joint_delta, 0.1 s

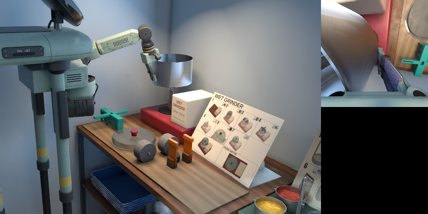R joints -75 106 67 97 78 95 63, 731 189 1049, 30 0 -95, -95 -1 -30, 13. Torso joints 619. Base. Camera -265 -1237 1479, 56 76 -33, 82 -58 4

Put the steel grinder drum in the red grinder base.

R486489495523511480493487 B500500500
